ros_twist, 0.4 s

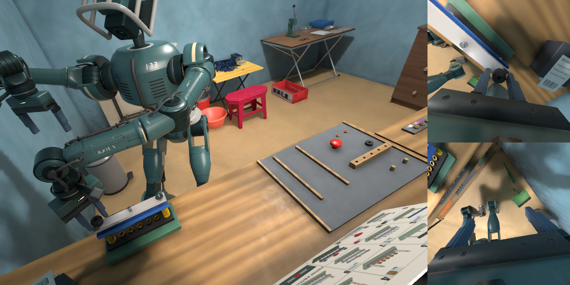R 329 -255 310, 0 0 -100, 0 -100 0, 110. L 557 -43 145, 1 0 -100, 87 -48 1, 36. Base. Camera 858 372 623, -79 -14 -60, -8 99 -13

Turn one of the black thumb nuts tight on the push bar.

right_twist: {linear: {x: 0.000, y: 0.000, z: 0.000}, angular: {x: 0.00, y: 0.00, z: 0.00}}
right_gripper: {position: 0.110}
left_twist: {linear: {x: 0.001, y: 0.001, z: 0.000}, angular: {x: 0.00, y: 0.00, z: 0.28}}
left_gripper: {position: 0.023}
cmd_vel: {linear: {x: 0.000, y: 0.000}, angular: {z: 0.000}}
